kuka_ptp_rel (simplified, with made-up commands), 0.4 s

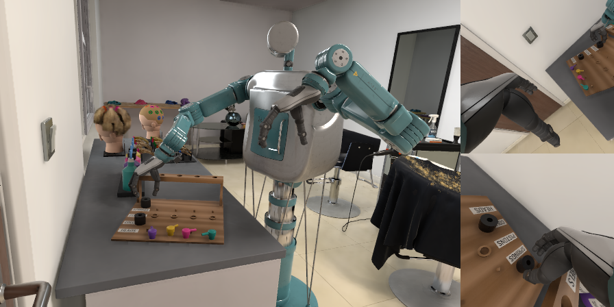R joints 69 16 -85 70 30 -72 84, 600 -114 60, 0 0 -100, 94 -34 0, 44, tips 15 17 125, 24 76 125, 7 77 125. L joints 39 69 -4 117 76 -91 14, 438 381 339, 0 0 -100, -97 26 0, 96, tips 15 12 123, 21 -106 124, 4 -106 125. Torso joints 365. Base. Camera 976 883 476, -58 -78 -24, -81 59 6

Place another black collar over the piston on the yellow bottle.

R: PTP_REL {A1 -1.75, A2 -1.51, A3 -0.32, A4 -3.74, A5 -1.42, A6 2.78, A7 0.09}
R: GRIP(37.6)
R: SET_thumb({thumb_x -0.2, thumb_y 4.6, thumb_z 0.0})
R: SET_index({index_x 0.0, index_y -3.6, index_z 0.0})
R: SET_middle({middle_x -1.0, middle_y -4.1, middle_z 0.0})
